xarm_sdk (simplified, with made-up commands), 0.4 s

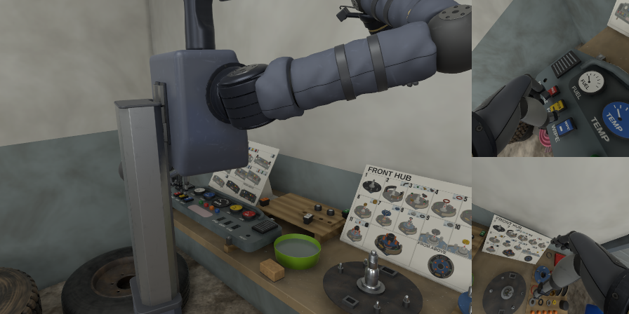R 490 -165 1439, 0 0 -100, 100 0 0, 96, tips 15 -12 123, 21 106 124, 4 106 125, -13 107 122, -28 104 102. L 132 605 945, 0 0 -100, 26 -97 0, 8, tips 15 -29 125, 15 -61 126, 6 -44 74, -10 -40 66, -21 -39 59. Base. Camera -215 -793 1492, 39 88 -27, 91 -41 -3
right.set_servo_cartesian([489.8, -165.4, 1438.5, -179.9, 0.0, 90.0])
right.set_gripper_position(850)
right.move_thumb(14.9, -12.0, 123.1)
right.move_index(21.1, 105.6, 124.2)
right.move_middle(4.0, 106.3, 125.3)
right.move_ring(-12.5, 106.7, 121.6)
right.move_little(-28.1, 104.4, 102.2)
left.set_servo_cartesian([132.0, 604.6, 945.0, -179.8, 0.1, 15.0])
left.set_gripper_position(71)
left.move_thumb(15.1, -29.2, 124.6)
left.move_index(15.5, -60.9, 125.8)
left.move_middle(6.2, -43.5, 74.2)
left.move_ring(-9.8, -40.4, 65.8)
left.move_little(-21.2, -38.9, 59.3)
base.move(0.0, 0.0, 0.0)

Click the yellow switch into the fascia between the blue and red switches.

right.set_servo_cartesian([490.0, -165.7, 1438.4, -180.0, 0.0, 90.0])
left.set_servo_cartesian([132.0, 604.6, 931.3, -179.8, 0.2, 15.0])
left.set_gripper_position(0)
left.move_thumb(15.1, -36.8, 124.4)
left.move_index(16.5, -55.9, 125.8)
left.move_middle(6.6, -43.0, 73.6)
left.move_little(-20.9, -38.9, 59.5)
base.move(0.0, 0.1, 0.0)
